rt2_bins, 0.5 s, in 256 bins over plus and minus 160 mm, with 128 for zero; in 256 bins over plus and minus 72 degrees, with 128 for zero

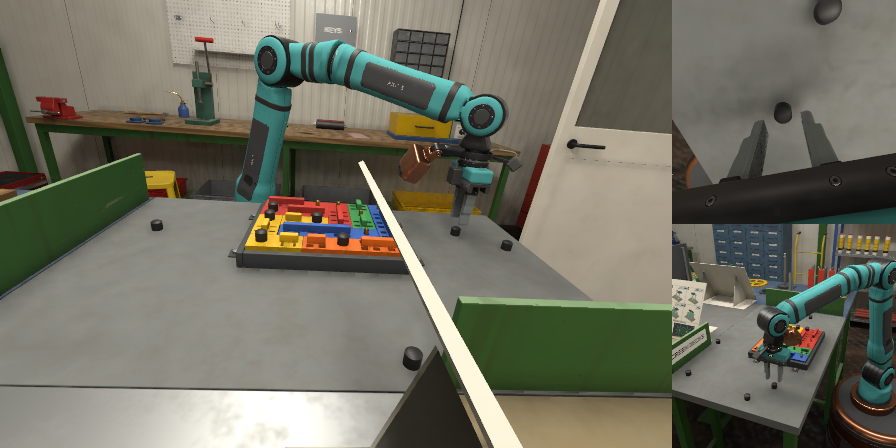R 627 394 50, 0 0 -100, 93 -37 0, 37. Camera 1130 -166 303, -83 40 -39, 40 91 7

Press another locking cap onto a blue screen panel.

0 128 127 114 128 128 128 169
